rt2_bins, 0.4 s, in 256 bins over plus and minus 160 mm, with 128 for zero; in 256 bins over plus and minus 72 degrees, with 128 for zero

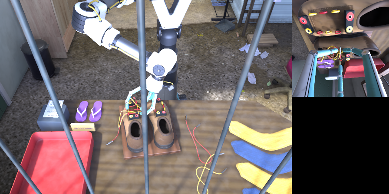R 514 -239 928, 5 -39 -92, 80 -53 27, 48, tips 0 -16 200, 14 8 199, -52 30 200. Base. Camera 1298 -305 1835, -69 8 -72, 14 99 -2

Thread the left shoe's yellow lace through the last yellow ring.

0 129 126 119 125 128 124 184 128 128 128 128 128 128 128 128 128 128 128 128
